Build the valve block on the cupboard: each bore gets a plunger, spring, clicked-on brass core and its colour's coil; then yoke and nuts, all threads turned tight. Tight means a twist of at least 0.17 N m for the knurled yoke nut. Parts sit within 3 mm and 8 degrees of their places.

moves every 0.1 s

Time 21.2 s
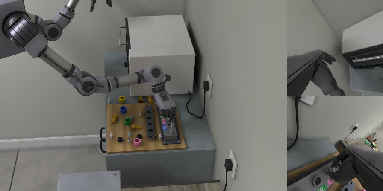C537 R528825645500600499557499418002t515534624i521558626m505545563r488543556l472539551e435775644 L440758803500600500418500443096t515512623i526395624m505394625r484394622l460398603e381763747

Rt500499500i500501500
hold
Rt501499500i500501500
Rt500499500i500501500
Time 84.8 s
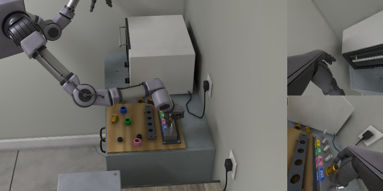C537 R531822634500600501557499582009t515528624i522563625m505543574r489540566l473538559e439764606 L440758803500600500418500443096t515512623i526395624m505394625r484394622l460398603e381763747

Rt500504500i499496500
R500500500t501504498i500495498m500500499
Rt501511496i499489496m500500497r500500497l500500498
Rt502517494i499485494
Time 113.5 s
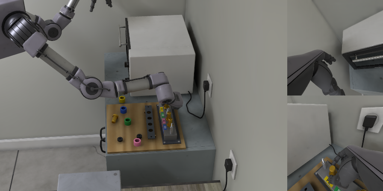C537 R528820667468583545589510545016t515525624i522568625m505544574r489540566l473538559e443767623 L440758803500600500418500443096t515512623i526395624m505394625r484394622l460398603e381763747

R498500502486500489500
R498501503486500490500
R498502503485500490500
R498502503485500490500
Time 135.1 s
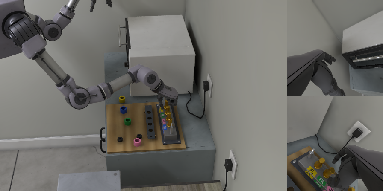C537 R529815657500600500597500525028t515517624i523577626m505543574r489540566l473538559e429779623 L440758803500600500418500443096t515512623i526395624m505394625r484394622l460398603e381763747

Rt500488500i501511500
Rt500488500i501511500
Rt500489500i501511500
Rt500489500i501511500
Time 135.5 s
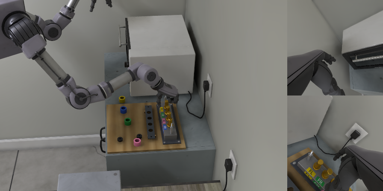C537 R528813657500600500597500525050t515502624i525591626m505543574r489540566l473538560e430778622 L440758803500600500418500443096t515512623i526395624m505394625r484394622l460398603e381763747

Rt500490500i501510500
Rt500493500m500500503
Rt500495500i500504500m500503518
Rt501497499i500504499m500517538
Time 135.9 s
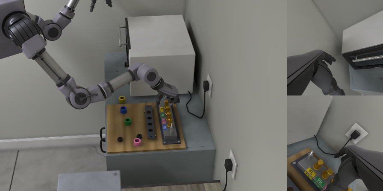C537 R528813657500600500597500525066t515491624i526602626m505543579r489540566l473538560e430778622 L440758803500600500418500443096t515512623i526395624m505394625r484394622l460398603e381763747

Rt501497499i500504499m500548546
Rm500559532
Rm500540513
Rt500499500m500523501
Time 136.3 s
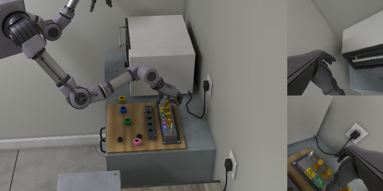C537 R528813657500600500597500525096t515489623i526605624m505598626r489540566l473538560e430778622 L440758803500600500418500443096t515512623i526395624m505394625r484394622l460398603e381763747

hold
hold
R499495499t500501500i500497501m500500499
R498490497t500504501i499494501m500495499
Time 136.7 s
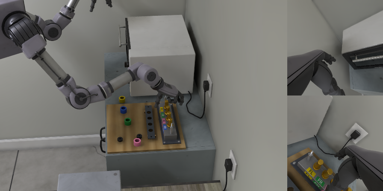C537 R528813657500600500597500525096t515488623i526605625m505606626r489540566l473538560e430778622 L440758803500600500418500443096t515512623i526395624m505394625r484394622l460398603e381763747

R493487492500502500500t500507501i499491501m500492500
R488490487500505500500t500509501i499490500m500490500
R483496481500508500500t500511500i499490499m500489500
R481501478500510500500t500511500i499490500m500489500
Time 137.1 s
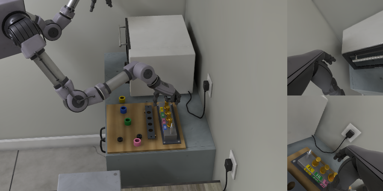C537 R524809652500600500598500519080t516498624i525592625m505595625r489540566l473538560e427778615 L440758803500600500418500443096t515512623i526395624m505394625r484394622l460398603e381763747

R480505476500511500500t499511500i499490500m500489500
R479508476500512501500t499511500i499489500m500489500
R479510476500513501500t500511500i499490500m500489500
R479511476500513500500t500504500i500495500m500495500
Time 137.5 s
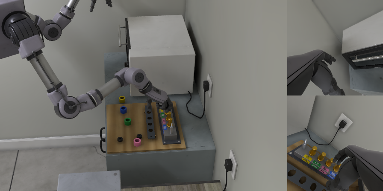C537 R516811642500600500600500503053t515512624i523579625m505581625r489540566l473538560e419778604 L440758803500600500418500443096t515512623i526395624m505394625r484394622l460398603e381763747

R479512475500513500500t500503500i500497500m500495500
R479511475500513500500t500503500
R479511476500513500500t500504500
R479512477500513500500i500498500
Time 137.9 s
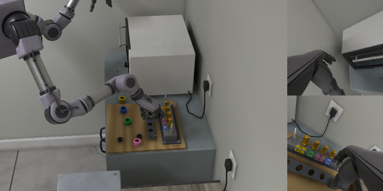C537 R507816632500600500599500484045t515516624i523576625m505576625r489540566l473538560e412777593 L440758803500600500418500443096t515512623i526395624m505394625r484394622l460398603e381763747

R480513476500513501500t500508499i500495499m500496499r500500498l500500498
R480513476500513501500t500501500i500499500m500499500r500501500l500499500
R481512477499512500500i500502500m500501500r500500501l500500501
R481514479499511500500r500500501l500500501
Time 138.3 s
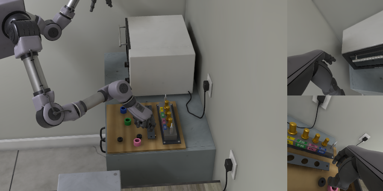C537 R499821622500600500594500466040t515519624i523574625m505575625r489540566l473537559e406774585 L440758803500600500418500443096t515512623i526395624m505394625r484394622l460398603e381763747

R484514482500508500500
R487513485500506500500t500499500
R490512489
R494512494
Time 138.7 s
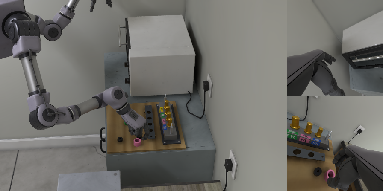C537 R493826616500600500591500458043t515518624i523576625m505576625r489540566l473538560e401772581 L440758803500600500418500443096t515512623i526395624m505394625r484394622l460398603e381763747

R497508497
hold
hold
hold
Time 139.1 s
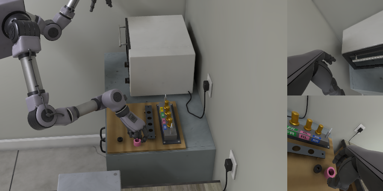C537 R492829615500600500591500458043t515518624i523576625m505576625r489540566l473538560e400772581 L440758803500600500418500443096t515512623i526395624m505394625r484394622l460398603e381763747

R501504500500501500500
R501508500
R500512500501501501500
R499513500t500502500i500499500m500499500
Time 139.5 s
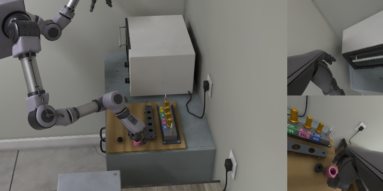C537 R492832615499600501590501457043t515518624i523576625m505576625r489540566l473538560e399774583 L440758803500600500418500443096t515512623i526395624m505394625r484394622l460398603e381763747

R500510500500500500500t500505500i500495500m500495500
R500507500t500509500i499492500m500492500
R500504500t500510500i499490500m500490500
Rt500503500i500499500m500499500
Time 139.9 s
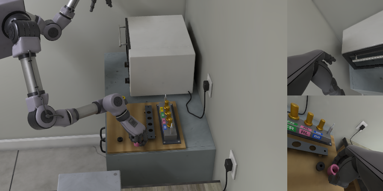C537 R492835615500600500590500457028t515525625i522569625m505568625r489540566l473538560e398776585 L440758803500600500418500443096t515512623i526395624m505394625r484394622l460398603e381763747

Rt501507498i500498499m500498499r500500498l500500498
Rt501511497i500497499m500497498r500500497
Ri500495499r500500497l500500497
Ri500494499m500495499r500500497
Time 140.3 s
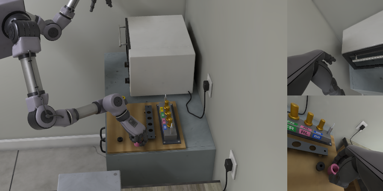C537 R492835615500600500590500457027t515527624i523570625m505569625r489540563l473538558e398776585 L440758803500600500418500443096t515512623i526395624m505394625r484394622l460398603e381763747

R501499500m500494499r500500497l500500498
R502493502r500500497l500500498
R505485504r500500497l500500498
R513480511
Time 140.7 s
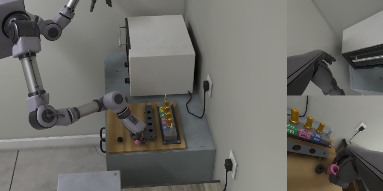C537 R494831616500600500590500457026t515527624i522569625m505568625r489540559l473538555e400775585 L440758803500600500418500443096t515512623i526395624m505394625r484394622l460398603e381763747

R521479518m500495498r500501497l500501498
R528478526
R533476529
R536476530r500501499l500501498
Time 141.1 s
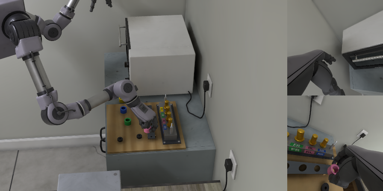C537 R506822626500600500590500457026t515527624i522569625m505568625r488541557l473539553e409779596 L440758803500600500418500443096t515512623i526395624m505394625r484394622l460398603e381763747

R537477532
R537478532
R535479531
R534482529
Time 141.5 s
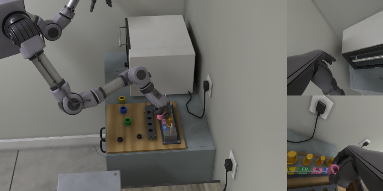C537 R520813639499600500590501457026t515527624i522569625m505568625r488542556l472539551e422781617 L440758803500600500418500443096t515512623i526395624m505394625r484394622l460398603e381763747

R529488526
R521496519
R514502513499499499500
R507504506
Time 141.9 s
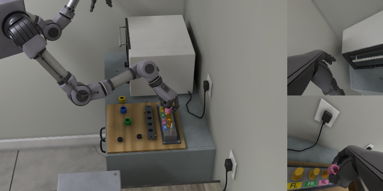C537 R529811647500600500591500458026t515527624i522569625m505568625r488542556l472539551e430779630 L440758803500600500418500443096t515512623i526395624m505394625r484394622l460398603e381763747

hold
hold
hold
hold
R500501499
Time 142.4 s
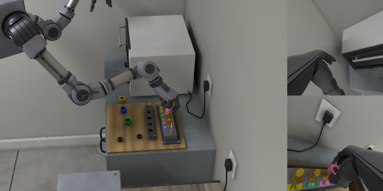C537 R529812647500600499591500458026t515527624i522569625m505568625r488542556l472539551e430779631 L440758803500600500418500443096t515512623i526395624m505394625r484394622l460398603e381763747

R500502499
R500504499
R500505500
R500506500
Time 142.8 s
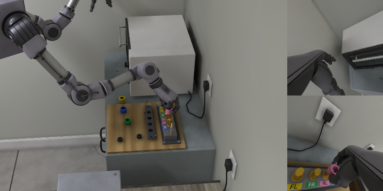C537 R529813646500600500591500458026t515527624i522569625m505568625r488542556l472539551e430779631 L440758803500600500418500443096t515512623i526395624m505394625r484394622l460398603e381763747

R500506500
R500505500
hold
hold
hold
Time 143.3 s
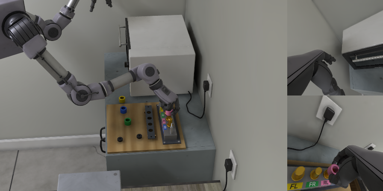C537 R529815646500600499591500458026t515527624i522569625m505568625r488542556l472539551e429779631 L440758803500600500418500443096t515512623i526395624m505394625r484394622l460398603e381763747

R500506500
R500513500
R499516500
R499515500t500507499i500496499m500497499r500501500l500501500
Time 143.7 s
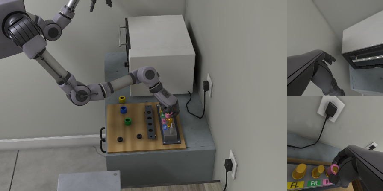C537 R529819646500600499591500458026t515527624i522569625m505568625r488542556l472539551e429780631 L440758803500600500418500443096t515512623i526395624m505394625r484394622l460398603e381763747

R500510500t500502500i500499500m500499500
R500506500t500499500i500501500m500501500r500499500l500499500
Rr500499500l500499500
Ri500501500m500501500
Rt500499500i500501500m500501500
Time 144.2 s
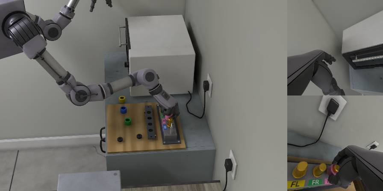C537 R529822646500600500591500458030t515525624i523570625m505570625r488542556l473539551e428780632 L440758803500600500418500443096t515512623i526395624m505394625r484394622l460398603e381763747

Rt500497500i500503500m500503500
Rt500496500i500504500m500503500
Ri500502500m500503500r500500502l500500502
R501499500m500501500r500499505l500499504
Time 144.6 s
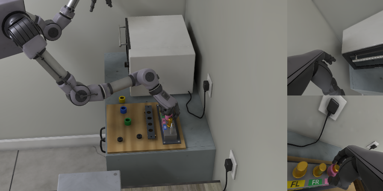C537 R529822646500600499591500458037t515521624i523573625m505573625r488542557l473539552e428780632 L440758803500600500418500443096t515512623i526395624m505394625r484394622l460398603e381763747

R500491500t500496500i500502500m500503500r500498506l500499505
R499481500r500499506l500499505
R492472500r500500505l500499504
R482469502i500501500
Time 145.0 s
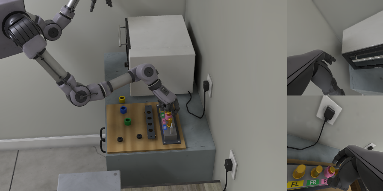C537 R527814647501600499591499458042t515518624i523575625m505576625r489540565l473537558e428780630 L440758803500600500418500443096t515512623i526395624m505394625r484394622l460398603e381763747

R465484504r500500502
R452503505l500500501
R444517506
R443519507
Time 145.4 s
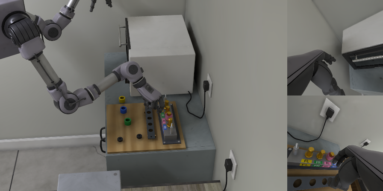C537 R511814648501600499591499458043t515518624i523576625m505576625r489540566l473537559e416786625 L440758803500600500418500443096t515512623i526395624m505394625r484394622l460398603e381763747

R445519507
R445520506
R451520505501500501500
R458520505
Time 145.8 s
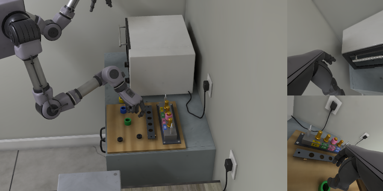C537 R489821651501600500591499458043t515518624i523576625m505576625r489540566l473537560e396792624 L440758803500600500418500443096t515512623i526395624m505394625r484394622l460398603e381763747

R470520503
R483518502
R494512501
hold
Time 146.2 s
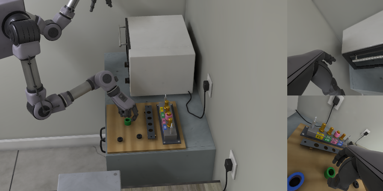C537 R480828652500600500591500458043t515518624i523576625m505576625r489540566l473537560e386794625 L440758803500600500418500443096t515512623i526395624m505394625r484394622l460398603e381763747

R500501500
hold
hold
R500504500
R500508500500501500500
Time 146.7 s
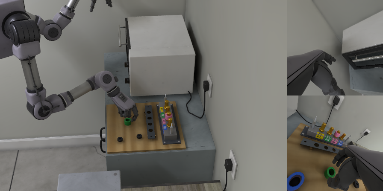C537 R480829652500600500591500458043t515518624i523576625m505576625r489540566l473537560e386794625 L440758803500600500418500443096t515512623i526395624m505394625r484394622l460398603e381763747

R500512499
R501513500t500501500i500499500m500498500
R500511500t500505500i500495500m500495500
R500507500t500508500i499492500m500492500
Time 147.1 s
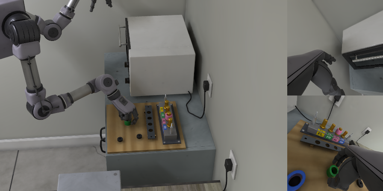C537 R480834652500600500590500457040t515519624i523574625m505574625r489540566l473537560e385794626 L440758803500600500418500443096t515512623i526395624m505394625r484394622l460398603e381763747

Rt500510500i499490500m500495500
R500501500t500504500i500495500m500495500
R500501500t500499500i500499500m500498500
Rt501503499i500498499m500498499l500500499
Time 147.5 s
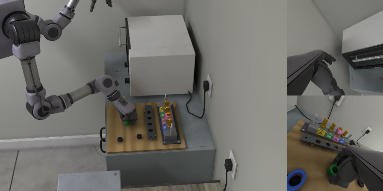C537 R480835652500600500590500457028t514524624i522568626m505568625r489540566l473537560e385794626 L440758803500600500418500443096t515512623i526395624m505394625r484394622l460398603e381763747

Rt501508498i500497499m500497499r500500497l500500498
Rm500498499l500500497
R500499500i500496499r500500497
R502492500m500497499r500500497l500500498
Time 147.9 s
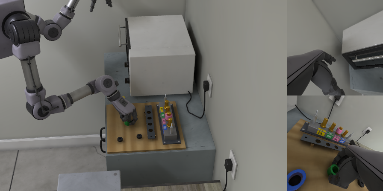C537 R480835652500600500590500457027t515526624i522567625m505567625r489540563l473537557e385794625 L440758803500600500418500443096t515512623i526395624m505394625r484394622l460398603e381763747

R505484501l500500498
R516479502r500500497l500500498
R528477504
R540476505r500501497l500501498
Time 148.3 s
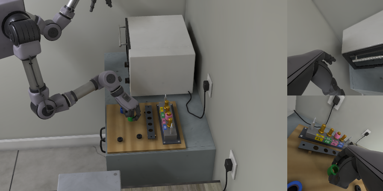C537 R486827652500600500590500457026t515526624i522567625m505567625r489540560l473537555e392793626 L440758803500600500418500443096t515512623i526395624m505394625r484394622l460398603e381763747

R545477506
R549477506
R549476506t501508498r500501498l500501498
R549476506t501509498i500495499m500496499
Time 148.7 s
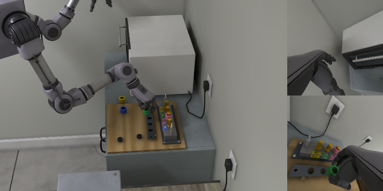C537 R503819654500600500590500457026t515526624i522567625m505567625r488541558l473538553e411789631 L440758803500600500418500443096t515512623i526395624m505394625r484394622l460398603e381763747

R548477506t501510498r500501499
R544481506m500495499r500501499l500501499
R538486505
R528496504
